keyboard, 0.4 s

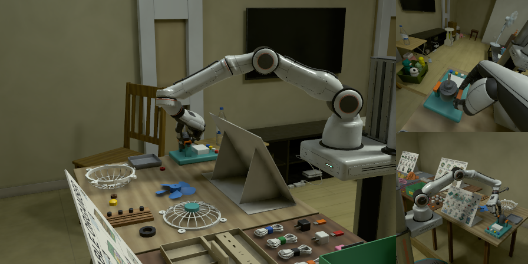R -52 522 1813, -15 91 38, 92 -2 40, 17, tips 22 38 177, 22 90 178, 9 64 89, -15 61 80, -32 60 72. Base. Camera 631, 0 26 97, 100 1 0

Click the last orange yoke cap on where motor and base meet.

> r7 x15
